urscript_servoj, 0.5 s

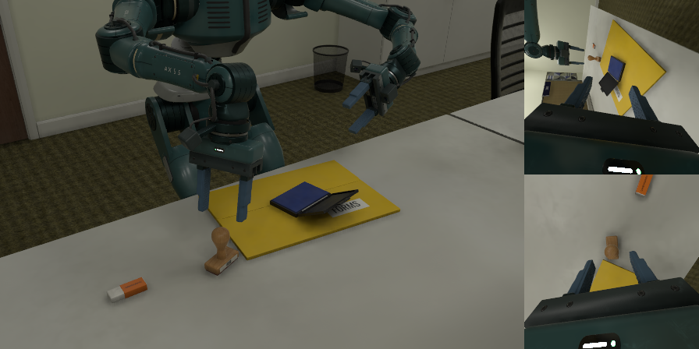R joints 85 32 -83 49 73 -88 -104, 637 -348 111, 10 -18 -98, -86 -51 0, 62. L joints 59 51 -70 100 122 -38 31, 490 67 129, 18 -90 -41, -8 40 -91, 66. Torso joints 309. Camera 1288 -694 584, -73 48 -49, 55 84 0
servoj([1.4894, 0.5611, -1.4545, 0.8523, 1.2698, -1.5335, -1.8195]) # right
rq_move(111) # right
servoj([1.0259, 0.8855, -1.2295, 1.7495, 2.1300, -0.6719, 0.5332]) # left
rq_move(101) # left
set_torso([0.309])

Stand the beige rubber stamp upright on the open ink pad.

servoj([1.4720, 0.5604, -1.4537, 0.8456, 1.2608, -1.5110, -1.8157]) # right
rq_move(134) # right
